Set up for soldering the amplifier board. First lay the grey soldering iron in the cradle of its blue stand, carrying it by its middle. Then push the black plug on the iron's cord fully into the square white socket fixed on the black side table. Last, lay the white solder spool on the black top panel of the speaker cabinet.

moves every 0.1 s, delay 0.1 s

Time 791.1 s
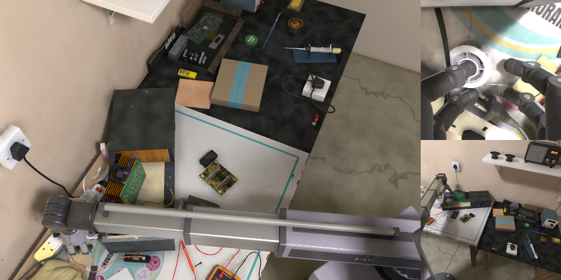C558 R396812361499600507506507400028t518478646i518522647m482522647r482478647e421751355

Rt500504500i500495500m500494500r500505500
R500500498t500504500i500495500r500505500
R500500497t500504500i500495500m500494500r500505500
R500500496t500504500i500495500m500494500r500505500
R500500496t500504500i500495500m500494500r500505500
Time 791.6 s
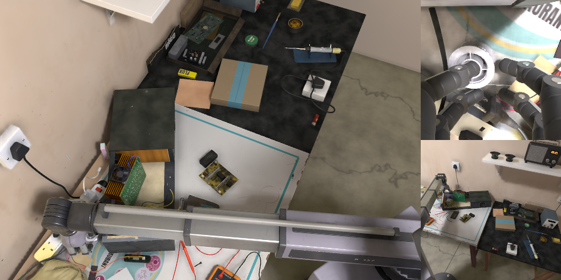C558 R396812360499600507506507400017t518483646i518516647m482515647r482484647e421751354

R500500496t500504501i500495500m500494500r500505500
R500500496t500499500i500499500m500494500r500505500
R500500496m500494500r500505500
R500500496r500506499
R501500496r500506500
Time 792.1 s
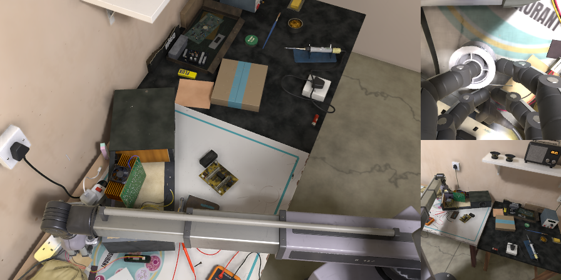C558 R396812358499600507506507400013t518484647i518513647m482506647r482491647e421751352

R501500497t500508497i500489495m500489494r500510495
R500500498t500515494i500478490m500479488r500519489
Rt500521490i500471484m500471481r500527482
Rr500526484
Ri500473485m500473483
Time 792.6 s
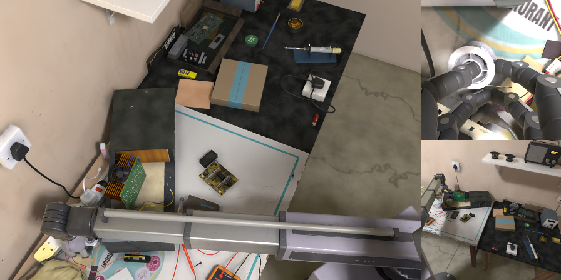C558 R396812357499600507506507400008t518486646i518510646m482504646r482494645e422751351

hold
hold
R500498499
R500494499e499494500
R500489500e499489500
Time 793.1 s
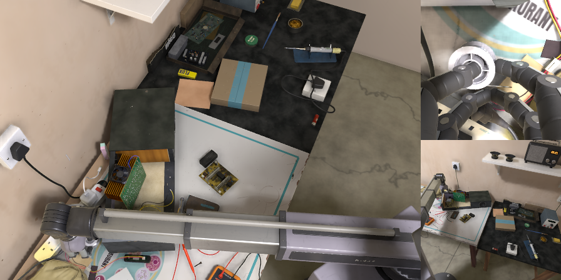C558 R396812357499600507506507400008t518486646i518510646m482504646r482494645e422751351

R500483500e499483500
R500477500e499480500
R500473500e499478499
R500472500e499478499
R500471500e499478500
